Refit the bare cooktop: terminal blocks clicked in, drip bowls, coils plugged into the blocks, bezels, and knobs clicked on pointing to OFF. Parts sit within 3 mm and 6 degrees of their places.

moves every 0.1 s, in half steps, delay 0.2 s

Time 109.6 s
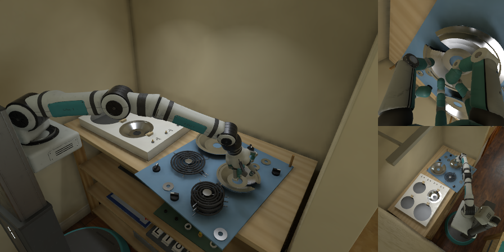C531 R567667440542588522436512576032t500464646i526492608m510514647r489516646l474492608e442585434

hold
hold
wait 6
R494496500
hold
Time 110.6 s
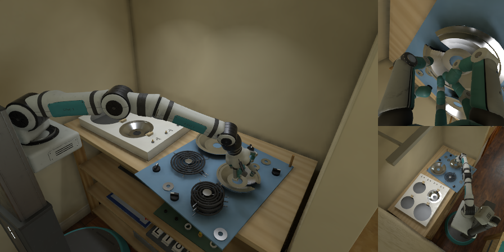C531 R567667440542588522436512576026t500461646i526492608m506509647r492510647l474492608e442585434

hold
R496496501
hold
hold
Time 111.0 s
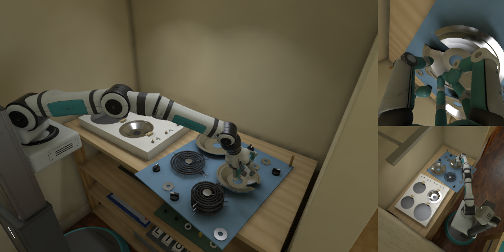C531 R567667440542588522436512576026t500461646i526492608m506509647r492510647l474492608e442584434

R496510499
R494530498
R494544498498500499500
R496548499
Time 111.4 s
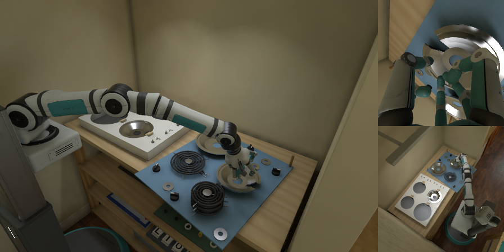C531 R566668440542588522436512576026t500461646i526492608m506509647r492510647l474492608e442584434

R496540501
R496522499
R497508497
R496506493
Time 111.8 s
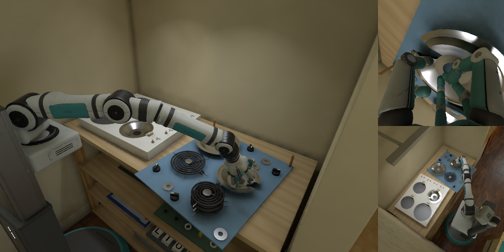C531 R566678440542588521436512576026t500461646i526492608m506509647r492510647l474492608e443590434

R495510490
R495510490
R494508492
R493508494
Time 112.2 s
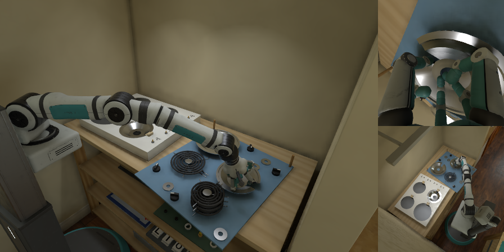C531 R566680439542588520436513576026t500461646i525492608m506509647r492510647l474492608e443591434

R495506496
R497502497m500499500
hold
Rm501499501
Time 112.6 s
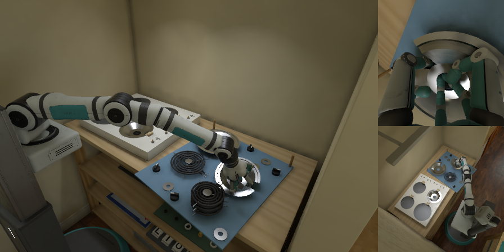C531 R565682438542588520436513576025t500461646i525492608m506508646r492510647l474492608e443592433

R496502499
Rt500501500
Rm502501500
Rt500502500m503502500
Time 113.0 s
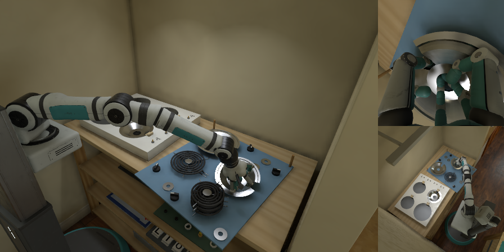C531 R565682437542589520436513576024t500461646i525492608m505507647r492510647l474492608e443592433

hold
hold
hold
hold
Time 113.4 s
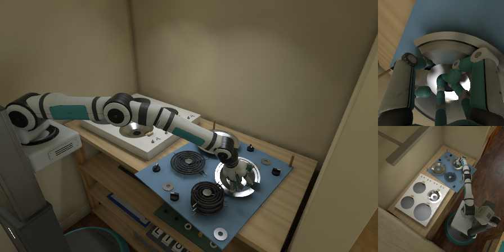C531 R565682437542589520436513576023t500463646i525492608m506507646r492510647l474492608e443592433

R498502499503496505500
R496502501505494510500
R494502500504496507500
hold
hold
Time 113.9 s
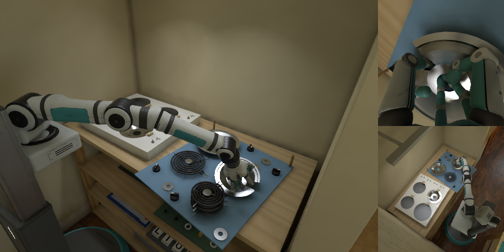C531 R565682438538590522434509575024t500463646i525492608m506508646r492510647l474492608e444598433

hold
Rt500517502m499501501
Rt500513504m498502502
Rt500509504
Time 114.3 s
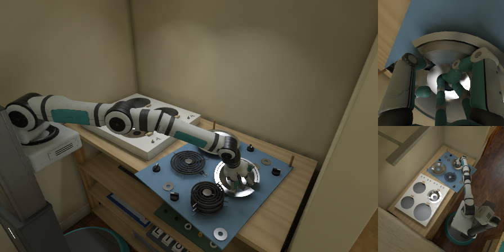C531 R565682438536590523434508574023t500464647i525492608m507508646r492510647l474492608e444600432

Ri501500502
Rm499499499
Rr501498499
Ri501501500r501496499
Ri501501500r501495498
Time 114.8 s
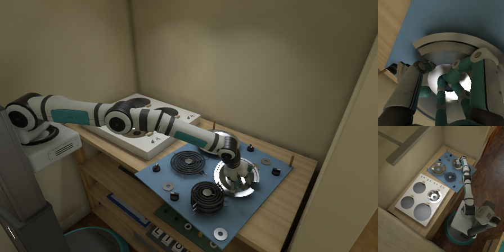C531 R565682438537590523434508574018t500472652i525492609m506509648r493511647l474492608e444600432

Rr501495498
Rm499500499r500498499
Ri500501501
Rt500504498r501499499
Rt500519494i500499499
Rt500534485m498499499
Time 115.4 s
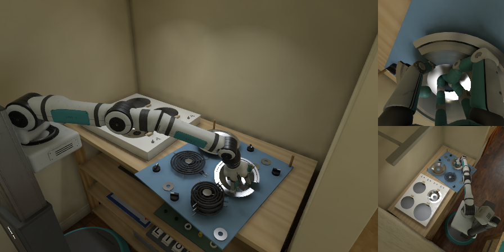C531 R565682437537590523433508574018t500472652i525492609m506508647r493510647l474492608e444600432

Ri501499500m499499499r501498498
Ri502499502m497495498r499493497
Rt500525487m495489495r496486496
Rm493484492r494480494
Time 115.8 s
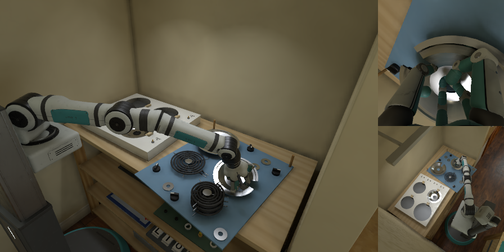C531 R565682437537590523433508574018t500480651i525493607m508513649r495516648l474492608e444600432

Ri502499502m493484491r496478493
hold
R499502502
hold
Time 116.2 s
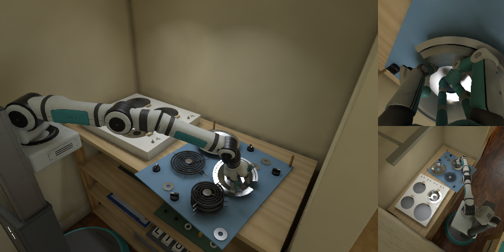C531 R565682437536590523433508574017t500480651i525492608m507512649r494514648l474492608e444600432

hold
R499490502
R499476502
R499462502r499494498
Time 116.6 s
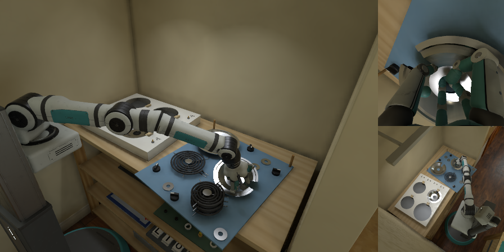C531 R565682437536590523434508574016t500479651i525492608m507512648r494513648l474492608e444600432

R494452507m497484492r500491495
R483448529499500502500t500524487m499484493r502489493
R474448555497500503500t500521489m498482491r502485492
R461460585494498505500t500520489r503482490
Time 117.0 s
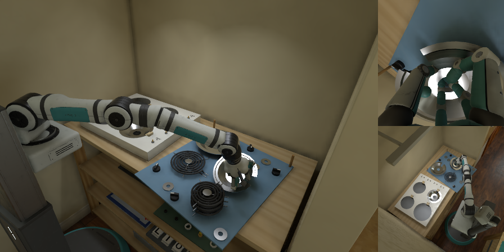C531 R565676438537590523434508574016t500483650i526492609m505514649r492515649l474492608e443593433

R451474605494498507500m499484492r504480489l499500501
R448484616494498507500
R448488616492496506500
R448490616491496508500
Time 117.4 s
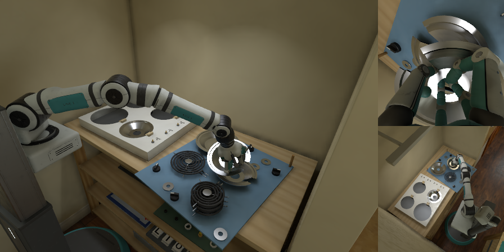C531 R557668455533592521433508574013t500483650i526492609m504512647r492512647l475492608e441575442

R448488614491498508500
R445488613492498506500
R441490612494498507500
R439490611493496509500
